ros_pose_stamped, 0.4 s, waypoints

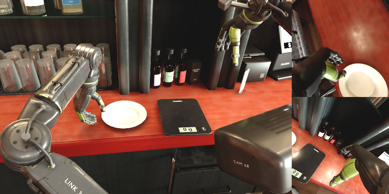R 470 -97 1367, 0 0 -100, 100 0 0, 96, tips 15 -12 123, 21 106 124, 4 106 125, -13 107 122, -28 104 102. L 489 325 1153, 14 -50 -86, 18 -84 52, 26, tips 15 -26 125, 21 -68 126, 4 -67 125, -12 -68 122, -27 -70 109. Camera -146 256 1628, 83 -13 -55, -14 -99 3
right_pose: {position: {x: 0.4697, y: -0.0969, z: 1.3666}, orientation: {x: -0.708, y: -0.706, z: 0.001, w: 0.001}}
right_gripper: {position: 0.0960}
right_thumb: {thumb_x: 0.0149, thumb_y: -0.0120, thumb_z: 0.1231}
right_index: {index_x: 0.0211, index_y: 0.1056, index_z: 0.1242}
right_middle: {middle_x: 0.0039, middle_y: 0.1063, middle_z: 0.1253}
right_ring: {ring_x: -0.0126, ring_y: 0.1067, ring_z: 0.1216}
right_little: {little_x: -0.0282, little_y: 0.1043, little_z: 0.1022}
left_pose: {position: {x: 0.4885, y: 0.3249, z: 1.1530}, orientation: {x: 0.957, y: 0.108, z: 0.046, w: 0.265}}
left_gripper: {position: 0.0259}
left_thumb: {thumb_x: 0.0151, thumb_y: -0.0265, thumb_z: 0.1245}
left_index: {index_x: 0.0210, index_y: -0.0675, index_z: 0.1256}
left_middle: {middle_x: 0.0041, middle_y: -0.0673, middle_z: 0.1251}
left_ring: {ring_x: -0.0124, ring_y: -0.0677, ring_z: 0.1217}
left_little: {little_x: -0.0273, little_y: -0.0698, little_z: 0.1093}

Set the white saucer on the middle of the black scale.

right_pose: {position: {x: 0.4698, y: -0.0969, z: 1.3665}, orientation: {x: -0.708, y: -0.706, z: 0.000, w: 0.001}}
left_pose: {position: {x: 0.4888, y: 0.3242, z: 1.1467}, orientation: {x: 0.946, y: 0.166, z: 0.047, w: 0.276}}
left_thumb: {thumb_x: 0.0152, thumb_y: -0.0262, thumb_z: 0.1246}
left_index: {index_x: 0.0209, index_y: -0.0674, index_z: 0.1259}
left_middle: {middle_x: 0.0041, middle_y: -0.0674, middle_z: 0.1250}
left_ring: {ring_x: -0.0125, ring_y: -0.0676, ring_z: 0.1217}
left_little: {little_x: -0.0273, little_y: -0.0697, little_z: 0.1093}
